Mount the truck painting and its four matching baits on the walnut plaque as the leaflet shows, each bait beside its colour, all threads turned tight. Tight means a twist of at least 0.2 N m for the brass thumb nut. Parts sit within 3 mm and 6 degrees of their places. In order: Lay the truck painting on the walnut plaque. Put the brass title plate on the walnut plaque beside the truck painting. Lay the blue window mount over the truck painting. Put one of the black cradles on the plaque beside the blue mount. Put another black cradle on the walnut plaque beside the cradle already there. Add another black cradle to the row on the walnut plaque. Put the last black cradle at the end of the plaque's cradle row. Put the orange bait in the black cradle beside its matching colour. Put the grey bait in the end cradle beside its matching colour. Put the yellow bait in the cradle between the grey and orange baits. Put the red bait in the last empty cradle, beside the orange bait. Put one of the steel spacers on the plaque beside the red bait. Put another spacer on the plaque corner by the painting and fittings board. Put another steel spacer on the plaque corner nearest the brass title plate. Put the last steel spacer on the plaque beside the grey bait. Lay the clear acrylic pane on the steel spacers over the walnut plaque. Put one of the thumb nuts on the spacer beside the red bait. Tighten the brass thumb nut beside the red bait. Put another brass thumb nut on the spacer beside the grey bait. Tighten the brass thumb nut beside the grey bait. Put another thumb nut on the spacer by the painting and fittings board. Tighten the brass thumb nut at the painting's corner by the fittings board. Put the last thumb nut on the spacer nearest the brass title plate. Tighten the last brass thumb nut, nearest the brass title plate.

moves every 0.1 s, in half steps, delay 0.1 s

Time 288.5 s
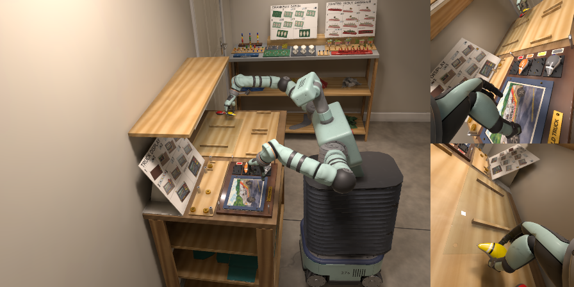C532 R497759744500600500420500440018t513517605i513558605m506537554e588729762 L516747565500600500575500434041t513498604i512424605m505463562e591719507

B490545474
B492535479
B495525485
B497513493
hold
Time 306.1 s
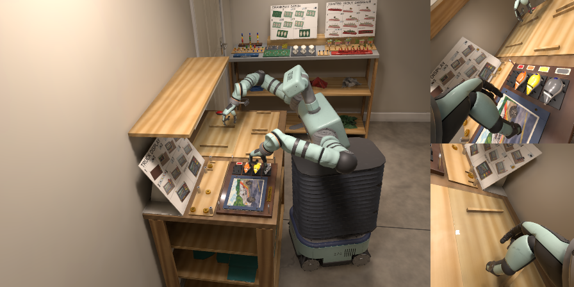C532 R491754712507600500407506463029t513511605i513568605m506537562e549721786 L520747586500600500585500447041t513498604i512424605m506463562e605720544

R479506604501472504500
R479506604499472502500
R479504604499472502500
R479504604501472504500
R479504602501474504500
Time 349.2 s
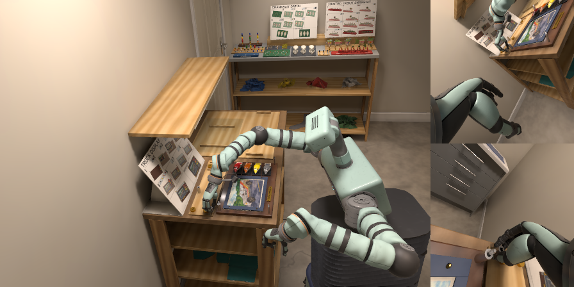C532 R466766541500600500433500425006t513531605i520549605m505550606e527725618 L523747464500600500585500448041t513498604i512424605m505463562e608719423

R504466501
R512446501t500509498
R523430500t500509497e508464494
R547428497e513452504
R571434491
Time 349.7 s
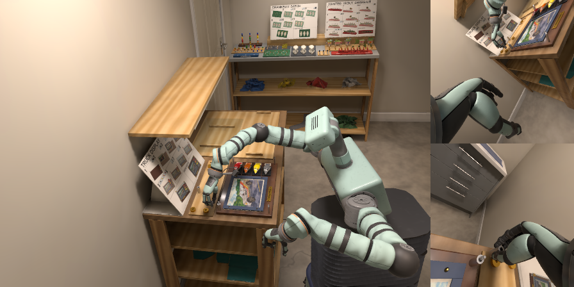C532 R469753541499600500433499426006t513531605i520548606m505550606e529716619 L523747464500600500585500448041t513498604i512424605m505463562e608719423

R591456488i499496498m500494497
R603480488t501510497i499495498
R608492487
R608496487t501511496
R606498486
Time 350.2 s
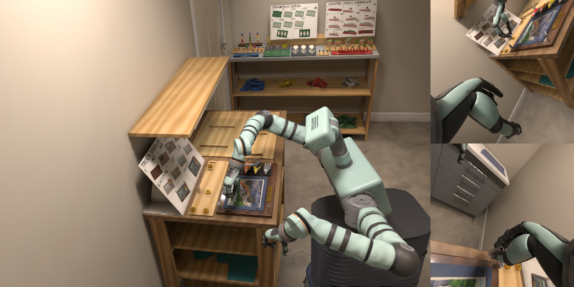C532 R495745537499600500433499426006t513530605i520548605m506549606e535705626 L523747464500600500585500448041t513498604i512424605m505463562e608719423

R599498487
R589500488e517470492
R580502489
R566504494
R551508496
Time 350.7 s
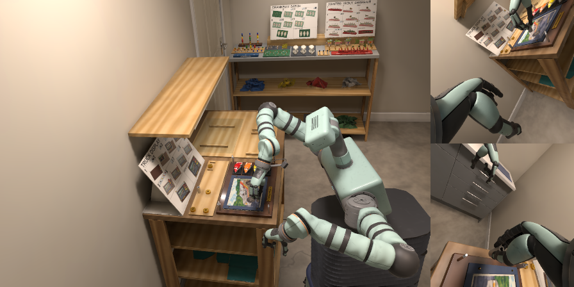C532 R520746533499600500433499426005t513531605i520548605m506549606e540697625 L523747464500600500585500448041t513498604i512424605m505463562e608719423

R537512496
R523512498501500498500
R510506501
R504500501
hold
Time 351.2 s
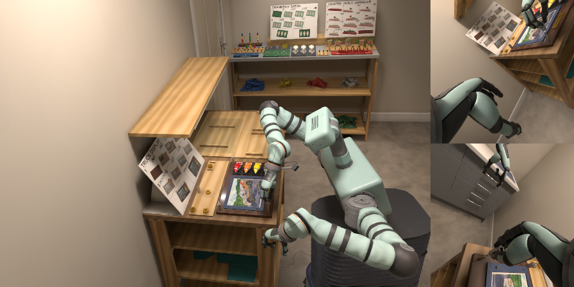C532 R526749532500600500433500426005t513531605i520548605m506549606e540696624 L523747464500600500585500448041t513498604i512424605m505463562e608719423

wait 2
R503498503
R505502505500498500500
R505508505
R503510503
R502510501
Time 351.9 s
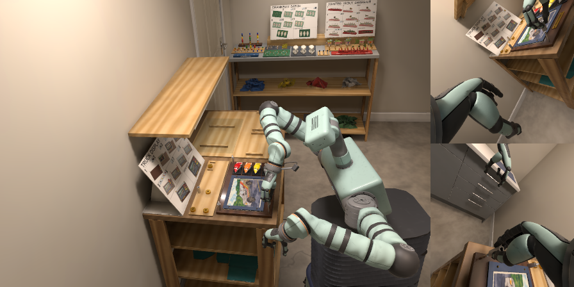C532 R527751533500600500434500425005t513531605i520548605m506549606e540697624 L523747464500600500585500448041t513498604i512424605m505463562e608719423

R502510501
hold
hold
R503496503
hold
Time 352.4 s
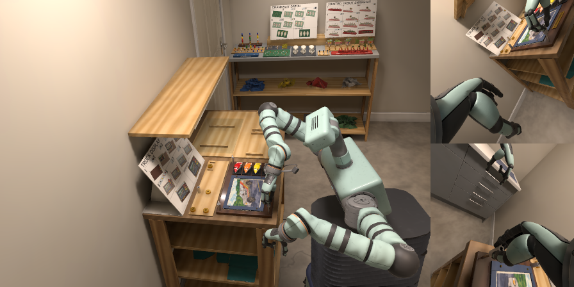C532 R527753532500600500434500425005t513531605i520548605m506550606e539698624 L523747464500600500585500448041t513498604i512424605m505463562e608719423

R501498502
R501510502
R503524503
R504532501
R504534501
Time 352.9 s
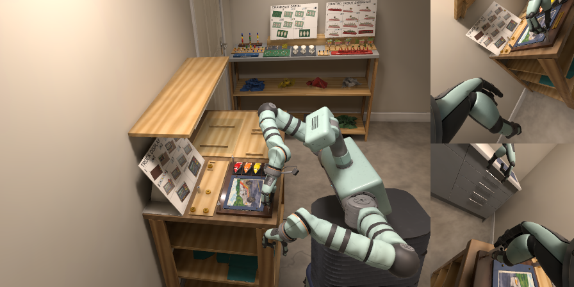C532 R527757533500600500434500425006t513531605i520548605m506550606e538700624 L523747464500600500585500448041t513498604i512424605m505463562e608719423

R503528503
R503520503
R504508501
Rt500510497
hold
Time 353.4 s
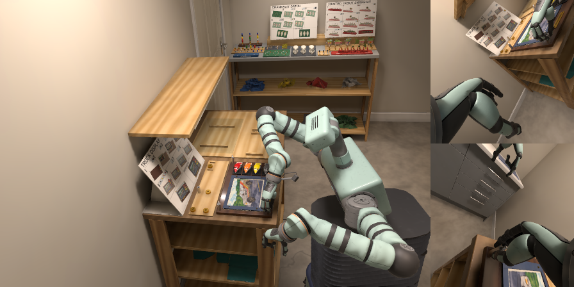C532 R527763533500600500434500425006t513531605i520548605m506550606e536702623 L523747464500600500585500448041t513498604i512424605m505463562e608719423

hold
Rt501505499i500498499m500497499
Rt501500500i500501500m500499500
Rt500499500m500501500
Rt500499500i500502500m500502500
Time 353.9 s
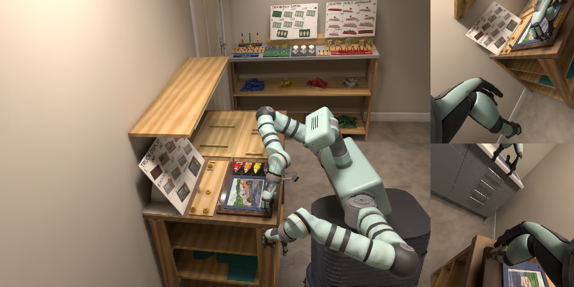C532 R527763533500600500434500425007t513530605i520549605m506551606e536702623 L523747464500600500585500448041t513498604i512424605m505463562e608719423

Rt500498500i500502500m500502500
Rt500497500i500503500m500503500
R501498502t500492499i500507500m500508499
Rm500507499
Rm500503500
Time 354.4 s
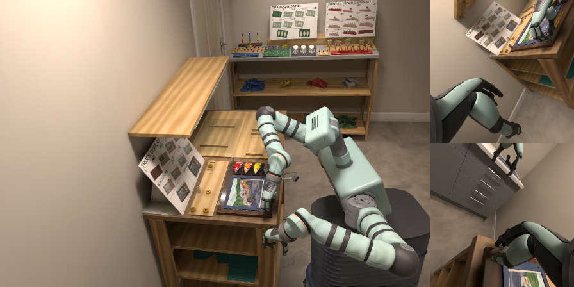C532 R527763533500600500434500425018t513525605i520554605m506557606e536702623 L523747464500600500585500448041t513498604i512424605m505463562e608719423

Rt500498500
R501494502m500499500
R501488502
R502482501
R504480501
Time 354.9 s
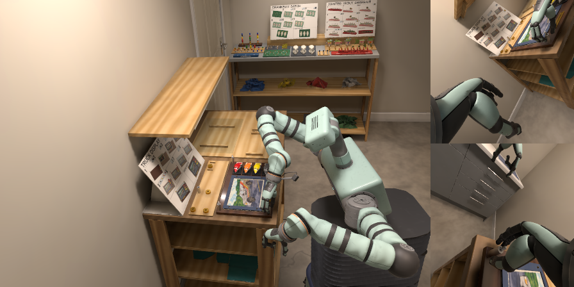C532 R527762533500600500434500425024t513521604i520557605m506558605e537701623 L523747464500600500585500448041t513498604i512424605m505463562e608719423

R503482503
R501486502
R501490502
hold
hold
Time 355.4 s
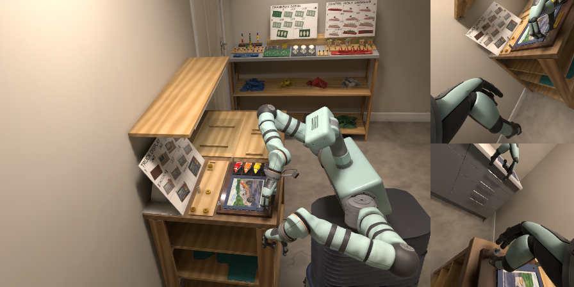C532 R527759533500600500434500425024t513521604i520557605m506558605e538700624 L523747464500600500585500448041t513498604i512424605m505463562e608719423

hold
R489486509500504500500
R472478517500508500500
R451480532500514500500
R434488544500518500500
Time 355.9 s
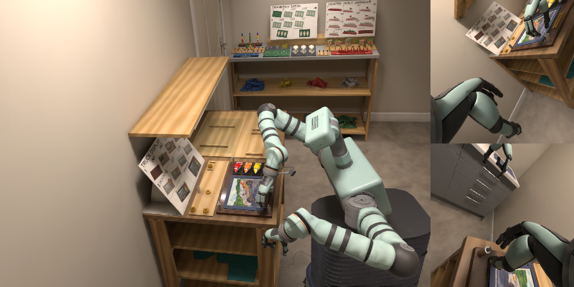C532 R521756536500600500429500429024t513521604i520557605m506558605e538700627 L523747464500600500585500448041t513498604i512424605m505463562e608719423

R421494550500522500500
R412496554500524500500
R409498555499524502500
R411500558499524502500e499514518
R411498558499526502500
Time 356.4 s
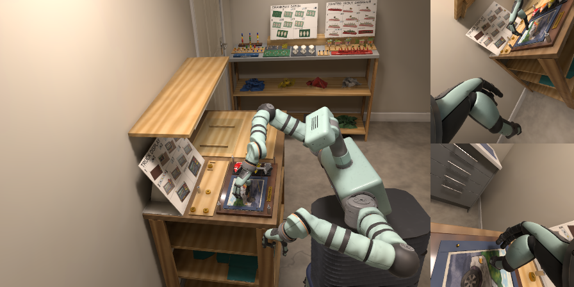C532 R496755551501600500416501446024t513521604i520557605m506558605e538704635 L523747464500600500585500448041t513498604i512424605m505463562e608719423

R411496556501526502500
R409498555501524502500
R409500555499524502500
R414500555499524502500
R419498552501524502500
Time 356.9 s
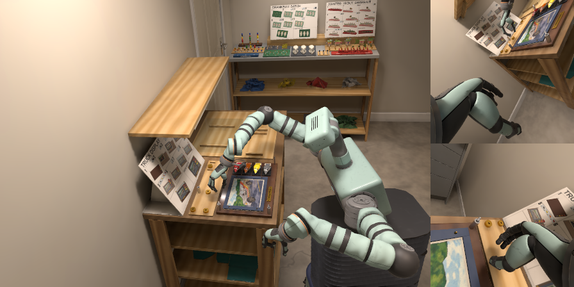C532 R471756566501600499405501468024t513521604i520557605m506558605e536709635 L523747464500600500585500448041t513498604i512424605m505463562e608720423

R427500546501520502500
R435502538499518502500
R447504533499516502500
R459506526501512502500
R474512520501508502500
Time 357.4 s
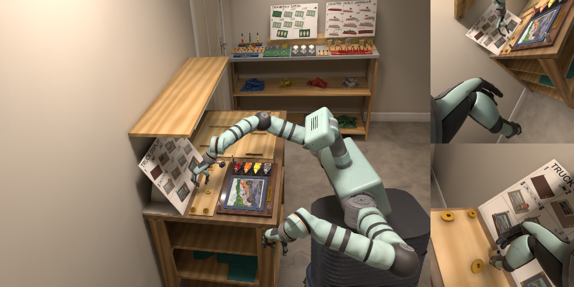C532 R453757576501600500401501484024t513521604i520557605m506558605e532714631 L523747464500600500585500448041t513498604i512424605m505463562e608720423

R487514511
R495506505499502502500
hold
hold
hold
hold
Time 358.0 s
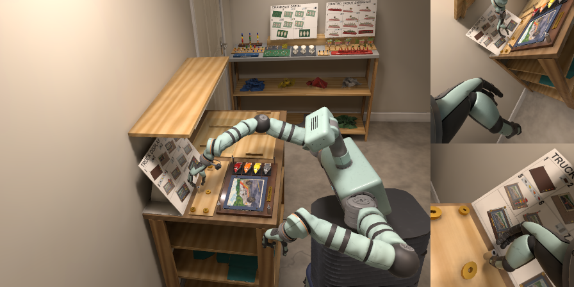C532 R451760578500600500401500486024t513521604i520557605m506558605e531716630 L523747464500600500585500448041t513498604i512424605m505463562e608720423

R501512502
R502524501e494508492
R502524501
R504516501
R504508501
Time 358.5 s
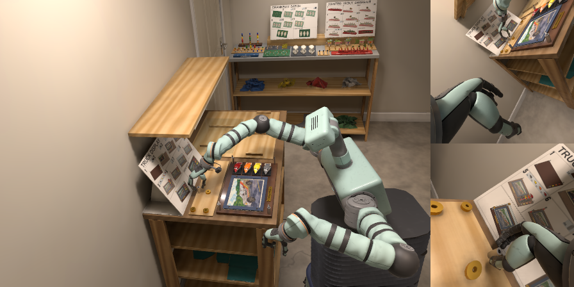C532 R451765577500600500401500486024t513521604i520557605m506558605e531717630 L523747464500600500585500448041t513498604i512424605m505463562e608719423

R503500503
hold
hold
Rt500503500i500497500m500497500
Rt500505500i500495500m500495500
Rm500495500
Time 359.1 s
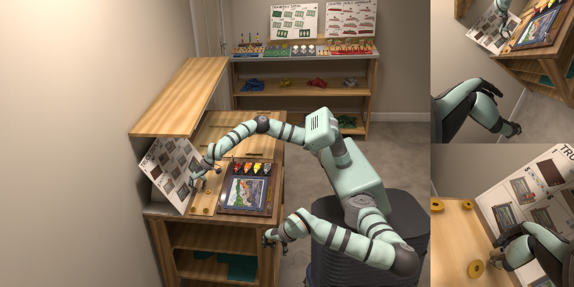C532 R451766578500600500401500486019t513523604i520555605m506556605e531717630 L523747464500600500585500448041t513498604i512424605m505463562e608719423

Rt500504500i500495500m500495500
Rt500504500i500495500m500495500
Rt500504500i500495500m500494500
Rt500504500i500494500m500494500
Rt500499500i500494500m500500499
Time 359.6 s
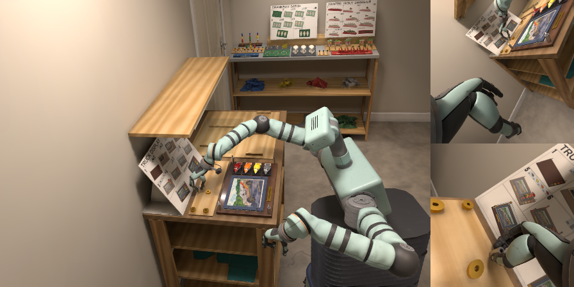C532 R451766578500600500401500486008t513528605i520548606m506550606e531717630 L523747464500600500585500448041t513498604i512424605m505463562e608719423

Ri500494500
Rt500505498i499499499m499496498
Rt501511497i499498498m499493498
Rt501508498i499500499m499495499
R501494502t500508498i499499499
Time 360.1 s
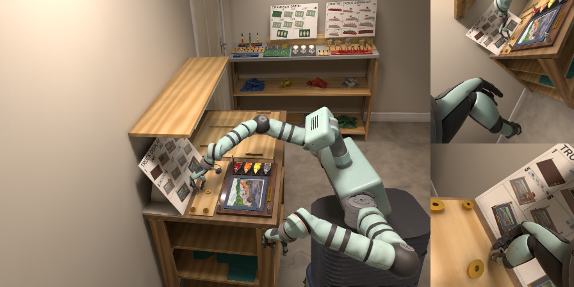C532 R451766577500600500401500486005t514529604i520545605m505549606e531717630 L523747464500600500585500448041t513498604i512424605m505463562e608719423

R501484502m500495498
R504472501i499498499
R504460501
R503456503
R504462501
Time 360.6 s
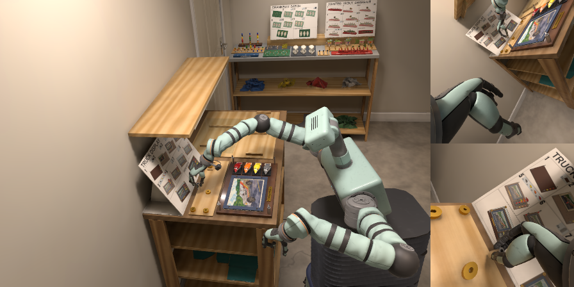C532 R451758578500600500401500486005t514529604i520545605m505549606e532714629 L523747464500600500585500448041t513498604i512424605m505463562e608719423

R501472502
R501484502
hold
Rt498506499i500499500m500494498
hold
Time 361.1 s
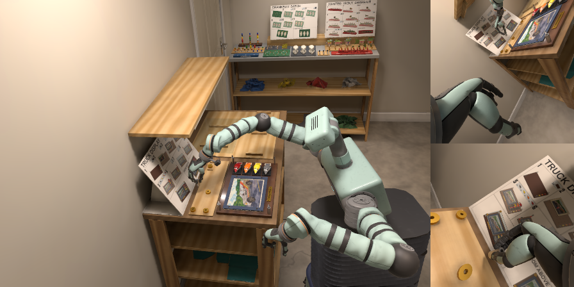C532 R451755578500600500401500486005t514529604i520545605m505549606e532713629 L523747464500600500585500448041t513498604i512424605m505463562e608719423

hold
B499502495
B499505485
B498509474
B497513464
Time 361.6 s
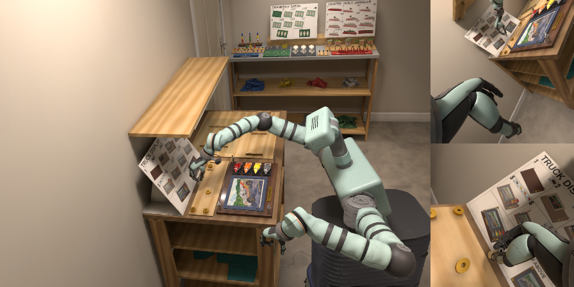C532 R453755584500600500400500490006t513529605i520545605m506549606e536713631 L520747467500600500583500444041t513498604i512424605m505463562e603719422

B496516455
R504496499 B495518447
Rt498507498m499494497 B495521439
B495523433
B495525428
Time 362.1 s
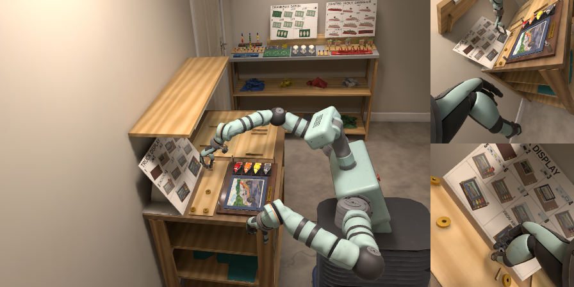C532 R466755612500600500401500512005t513529605i520545605m505549606e558713641 L506747484500600500569500427041t513498604i512424605m505463562e578719422

B495526425
B494527423
B494527423
B494526424
B495525428
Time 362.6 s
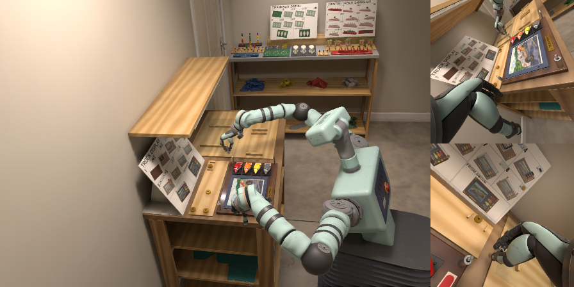C532 R493755645500600500408500540005t513529605i520545605m505548606e589713646 L494747511500600500545500410041t513498604i512424605m505463562e544719431

B495524432
B495522437
B496519445
B496516453
B497513462
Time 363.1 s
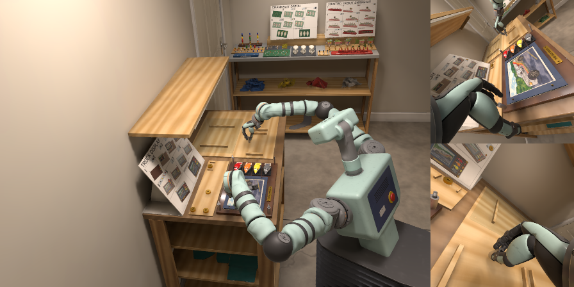C532 R520755665500600500420500560005t513529605i520545605m505548606e614713643 L490747534500600500523500403041t513498604i512424605m505463562e521719444

B498510473
B498506483
hold
hold
hold
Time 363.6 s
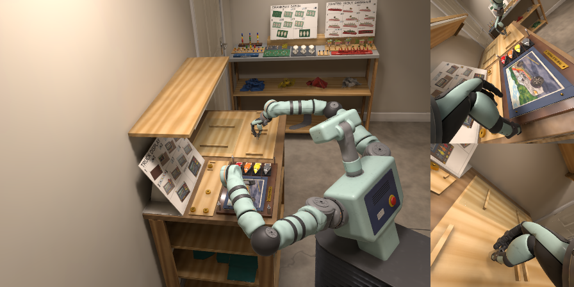C532 R528755668500600500424500565005t513529605i520545605m505548606e620713642 L490747539500600500517500402041t513498604i512424605m505463562e516719448

hold
hold
hold
hold
hold
R508486486500496500500
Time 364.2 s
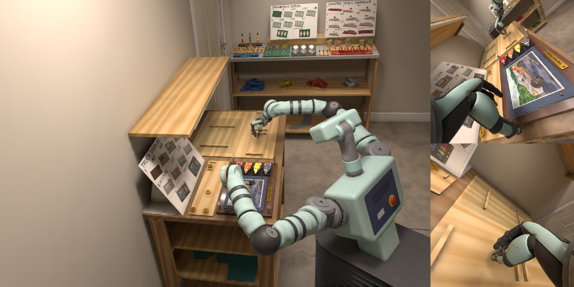C532 R527755668500600500424500565005t513529605i520545605m505548606e620713642 L490747539500600500517500402041t513498604i512424605m505463562e516719448

R515474469500492500500
R522472446500484500500
R530476423500478500500t497508497m500493497
R536482410500474500500t498509497
R536484402498472499500t498510496m500492496
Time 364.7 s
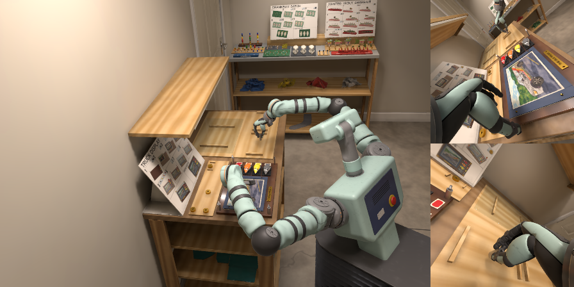C532 R532750654500600501415499553005t512529605i520545605m505549606e629708643 L490747539500600500517500402041t513498604i512424605m505463562e516719448

R537486400498472499500
R535488404498472499500t498509497e523484498
R533490414499474498500
R529492425499478498500
R524498438498482499500
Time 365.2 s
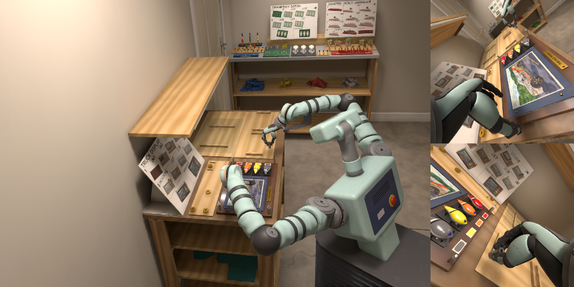C532 R541747629500600501405499530005t512529604i520545605m506549606e636704643 L490747539500600500517500402041t513498604i512424605m505463562e516720448

R520502450498486499500
R514506465498490499500
R510510478498494499500t499508498
R507508490t499507498m499493497
R503500497498498499500
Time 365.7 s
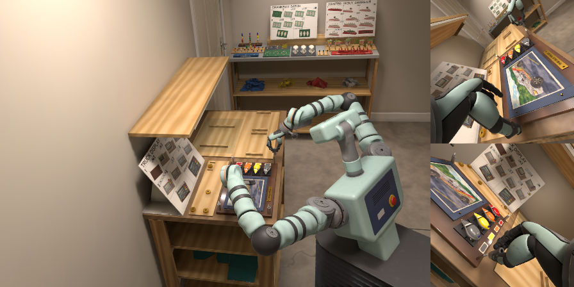C532 R545749618500600500402500521005t512529605i520545605m506548606e637704643 L490747539500600500517500402041t513498604i512424605m505463562e516720448

Ri500501500
hold
R504498501t499505499m500495498
Ri500499500
hold
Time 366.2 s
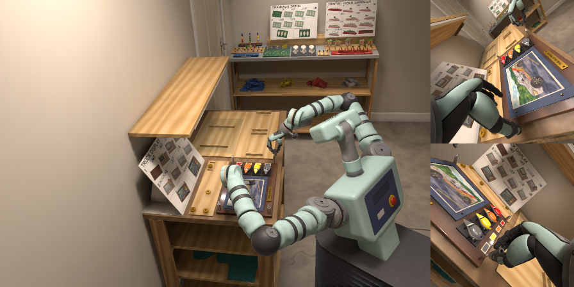C532 R545749618500600500402500520006t512528605i520546605m505549606e637704643 L490747539500600500517500402041t513498604i512424605m505463562e516720448

Rt500505498
R502496499502500499500
R499498498504500493500
R495502496508502488500
R497506497507502491500
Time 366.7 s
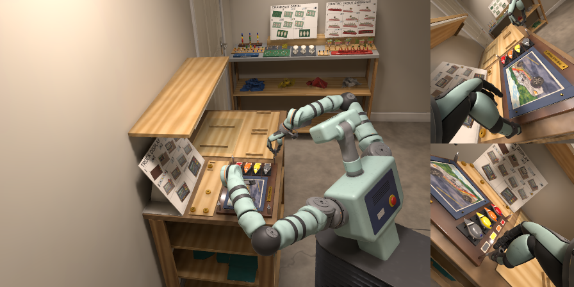C532 R544750618504600502402504520006t513528604i520545605m505549606e633703642 L490747539500600500517500402041t513498604i512424605m505463562e516720448

R501510498
R504512499
R504510499
Rt499506499i500499499
R502502501t499507498i499498499m500495498
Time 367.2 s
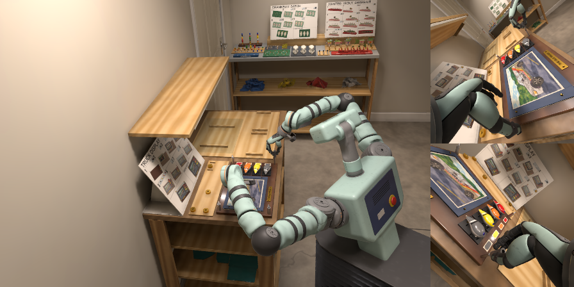C532 R544753618507600504402506521006t512528604i520545605m505548606e632704642 L490747539500600500517500402041t513498604i512424605m505463562e516720448

Rt499506499i500499500
Rt499505499m500495498
hold
hold
R502510501i500501500
